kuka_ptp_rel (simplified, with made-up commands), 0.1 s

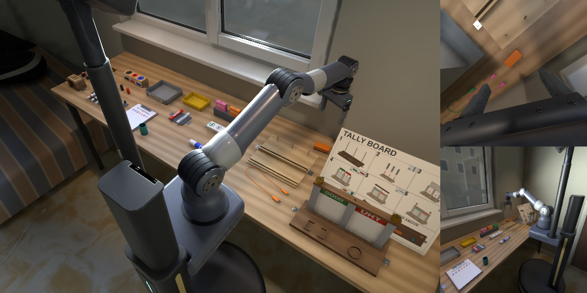R joints 15 69 26 0 86 8, 699 -165 988, -1 0 -100, 38 92 0, 93. Torso joints 554. Base. Camera -342 -417 1792, 54 45 -71, 61 -79 -4

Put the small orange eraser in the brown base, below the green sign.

PTP_REL {A1 -0.03, A2 2.12, A3 0.61, A4 -0.09, A5 -2.58, A6 -5.85}
